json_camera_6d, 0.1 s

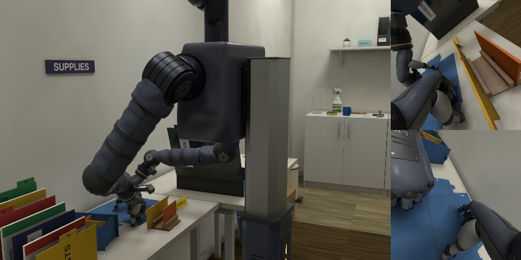R -271 318 1657, 1 99 16, -96 5 -28, 72, tips 14 -13 123, 15 106 124, 6 44 74, -10 40 67, -22 39 60. L -211 355 1522, 1 99 15, -27 15 -95, 3, tips 16 -21 107, 20 -35 72, 6 -44 74, -10 -40 66, -21 -39 60. Base. Camera 577, -1 -99 -15
{"right": {"position": [-0.271, 0.318, 1.657], "rotation": [0.281, 0.149, -0.948, -0.960, 0.050, -0.277], "gripper": 0.072, "thumb": [0.014, -0.013, 0.123], "index": [0.015, 0.106, 0.124], "middle": [0.006, 0.044, 0.074], "ring": [-0.010, 0.040, 0.067], "little": [-0.022, 0.039, 0.060]}, "left": {"position": [-0.211, 0.355, 1.522], "rotation": [0.962, 0.028, -0.270, -0.271, 0.148, -0.951], "gripper": 0.003, "thumb": [0.016, -0.021, 0.107], "index": [0.020, -0.035, 0.072], "middle": [0.006, -0.044, 0.074], "ring": [-0.010, -0.040, 0.066], "little": [-0.021, -0.039, 0.060]}, "base": [0.000, 0.000, 0.000]}

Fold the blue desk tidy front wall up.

{"right": {"position": [-0.271, 0.328, 1.656], "rotation": [0.290, 0.140, -0.947, -0.957, 0.044, -0.287], "gripper": 0.057, "thumb": [0.012, -0.001, 0.126], "index": [0.017, 0.104, 0.125], "middle": [0.006, 0.044, 0.074], "ring": [-0.010, 0.040, 0.067], "little": [-0.021, 0.039, 0.060]}, "left": {"position": [-0.211, 0.354, 1.527], "rotation": [0.962, 0.027, -0.270, -0.270, 0.193, -0.943], "gripper": 0.003, "thumb": [0.016, -0.022, 0.106], "index": [0.020, -0.035, 0.072], "middle": [0.007, -0.044, 0.074], "ring": [-0.010, -0.040, 0.066], "little": [-0.021, -0.039, 0.060]}, "base": [0.000, 0.000, 0.000]}
